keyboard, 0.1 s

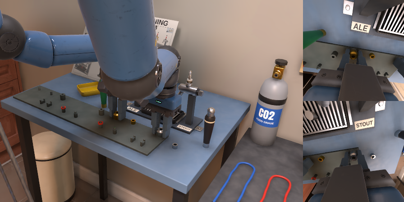R 50 496 769, 0 100 0, 85 0 -53, 26. L -88 496 858, 0 100 0, 84 0 -54, 25. Base. Camera 1360, 2 46 89, 100 -4 0

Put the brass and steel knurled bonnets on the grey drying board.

R> z13 L> z15
